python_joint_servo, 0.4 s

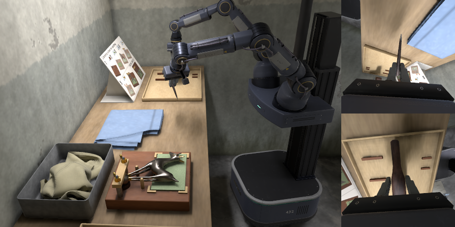R joints 8 37 -20 66 0 71 79, 546 -402 107, 3 10 -99, -98 21 -1, 41. L joints -3 46 3 56 12 70 101, 637 97 179, 11 -56 -82, 98 19 0, 10. Torso joints 441. Base. Camera 787 1365 731, -9 -87 -49, -99 13 -5
right.servo_j([0.134, 0.649, -0.348, 1.158, -0.008, 1.236, 1.376])
right.gripper.move(0.041)
left.servo_j([-0.046, 0.810, 0.056, 0.971, 0.210, 1.230, 1.764])
left.gripper.move(0.010)
torso.move(0.441)
base.move(0.000, 0.000, 0.000)

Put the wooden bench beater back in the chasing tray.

right.servo_j([0.145, 0.658, -0.346, 1.176, -0.002, 1.208, 1.368])
right.gripper.move(0.031)
left.servo_j([-0.047, 0.809, 0.056, 0.971, 0.210, 1.230, 1.765])
left.gripper.move(0.000)
